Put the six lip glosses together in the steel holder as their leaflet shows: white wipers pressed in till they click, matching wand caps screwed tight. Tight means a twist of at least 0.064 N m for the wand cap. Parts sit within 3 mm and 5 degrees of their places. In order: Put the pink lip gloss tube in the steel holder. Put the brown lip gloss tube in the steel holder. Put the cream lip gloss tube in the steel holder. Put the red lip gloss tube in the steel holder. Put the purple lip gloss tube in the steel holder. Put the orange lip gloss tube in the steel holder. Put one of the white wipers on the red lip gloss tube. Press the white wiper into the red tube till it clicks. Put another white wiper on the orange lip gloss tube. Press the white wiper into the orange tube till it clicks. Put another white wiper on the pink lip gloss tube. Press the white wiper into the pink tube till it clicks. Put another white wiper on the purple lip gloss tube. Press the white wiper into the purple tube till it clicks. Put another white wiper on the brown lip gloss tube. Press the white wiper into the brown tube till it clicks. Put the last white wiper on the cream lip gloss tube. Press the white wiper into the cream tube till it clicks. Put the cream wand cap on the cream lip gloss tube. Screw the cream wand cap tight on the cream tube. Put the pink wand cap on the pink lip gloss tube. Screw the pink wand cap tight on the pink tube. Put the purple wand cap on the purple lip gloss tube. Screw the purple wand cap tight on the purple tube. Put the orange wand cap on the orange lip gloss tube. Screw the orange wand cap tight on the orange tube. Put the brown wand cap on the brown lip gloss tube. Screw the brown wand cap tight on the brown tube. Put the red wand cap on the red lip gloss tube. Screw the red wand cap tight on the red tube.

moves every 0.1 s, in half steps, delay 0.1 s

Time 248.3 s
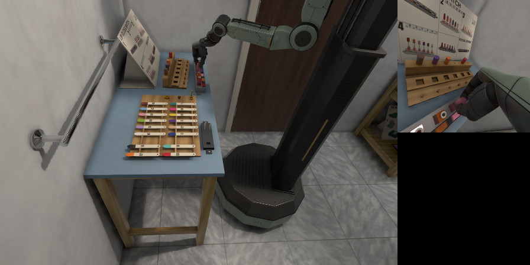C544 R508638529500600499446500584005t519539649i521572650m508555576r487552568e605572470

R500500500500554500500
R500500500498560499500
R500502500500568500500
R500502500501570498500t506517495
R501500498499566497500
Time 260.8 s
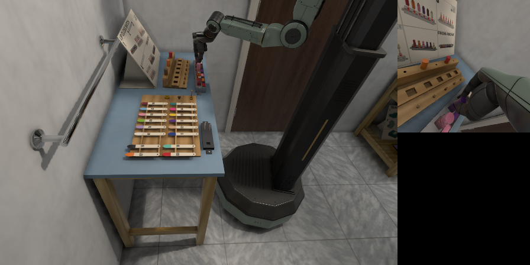C544 R507637541498600500469500595004t520540648i522574650m508554576r487552567e598572474

R500504500499562497500
R501504498499568497500
R499504497499574497500
R498504499500578496500
R500504500500582496500
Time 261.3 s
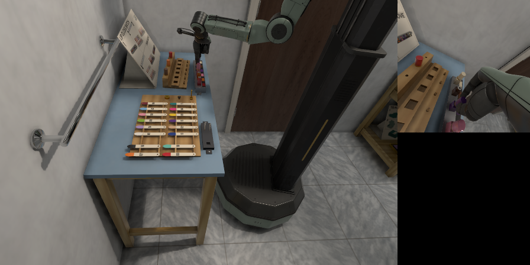C544 R507637541498600500532501595004t520540648i522574650m508554576r487552567e584570478

R500504500499586497500
R498504499499588497500
R500502500497588497500
R500502500496586498500
R500504500496586498500
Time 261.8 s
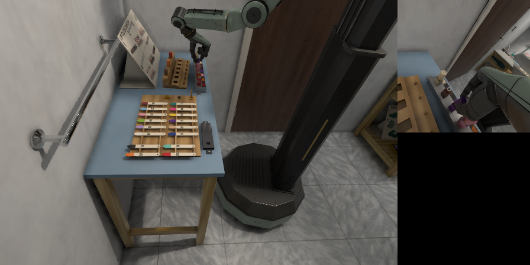C544 R507637541499600501591501540004t520540648i522573650m508554576r487552567e560560489

R500502500496588498500
R500502500498582499500
R501502498497550497500
R501502498496518498500
hold
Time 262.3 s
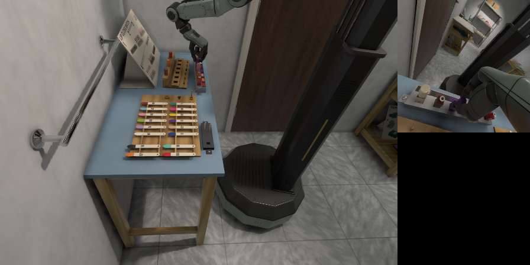C544 R506637541500600501597500478004t520540648i522573650m508554576r487552567e544547503

R503502499
Rt502509498i501492498
R502502501500496500500t500503499i500497499
R502502501500494500500t500499500i500501500
R503504499498494499500
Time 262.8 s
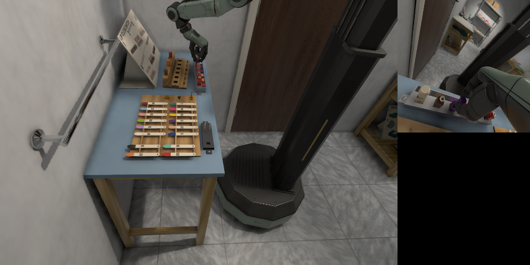C544 R507637541500600501598500479006t520539649i521574650m508554576r487552567e544547504

R501502498498488499500i500501500
R500500500500460500500t500499500i500501500
R500500500502430501500t500498500i500502500
R503500499502416501500
R503498499503412499500t500498500i500501500m500500501r500499501
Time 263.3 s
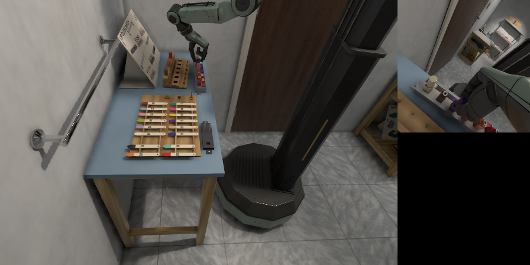C544 R507638541499600500599501517009t520537649i521576650m508554576r487552567e550553497

R501500498503412499500m500499506r500498505
R500500500502414501500i499500500m500500507r500497507
R502500501502412501500m500500507r500497508
R502500501502414501500t499499500m499501505r500499507
R500500500502416501500r500500505
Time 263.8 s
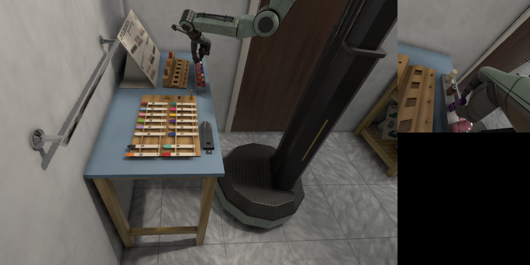C544 R507638541500600499553501585011t520536649i521577650m509553584r487548575e571566483

R500498500502418501500m500500503
R500498500502424501500
R499500502501430503500m500500502r500500501
R499500502501436503500m500500502
R500498500501442503500
